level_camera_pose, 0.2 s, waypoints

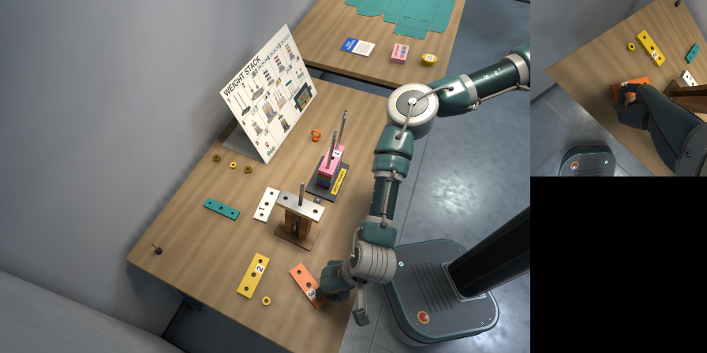R 168 824 194, 40 91 -10, -88 41 23, 0, tips 32 78 94, 30 110 121, 5 40 64, -10 37 59, -22 37 55. Base. Camera 868, -3 82 57, 100 4 0
R542706298540591490412541523000t500500500i500500500m500500500r500500500l500500500 B500500500

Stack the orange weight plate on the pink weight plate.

R543706298541590490412543522000t501499501i502496502r500500501 B500500499
